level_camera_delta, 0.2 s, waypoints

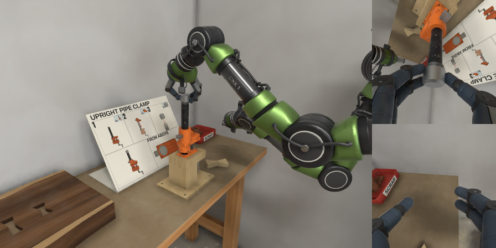R 239 367 1002, 34 53 77, 91 1 -41, 66, tips 0 -42 146, 12 41 147, -12 41 147. L -1 185 801, 8 80 60, -99 1 12, 27, tips 0 23 144, 12 -21 146, -12 -20 146. Base. Camera 528, 0 33 94, 100 -1 0

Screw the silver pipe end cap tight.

R500500500500500500501t500500500i500501500m500501500 L498500500502547500486t500483494i500516495m500516495 B500500500
